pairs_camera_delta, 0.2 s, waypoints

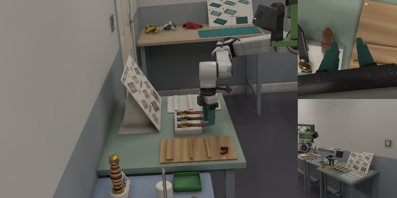R 260 91 1751, 8 93 36, 28 32 -90, 39. Base. Camera 805, -9 -93 -36

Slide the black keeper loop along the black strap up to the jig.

position x=+12 y=+12 z=-37 rotation rx=-1.6 ry=-17.6 rz=-6.8 | base forward=+0 left=+0 turn_left=+0.0
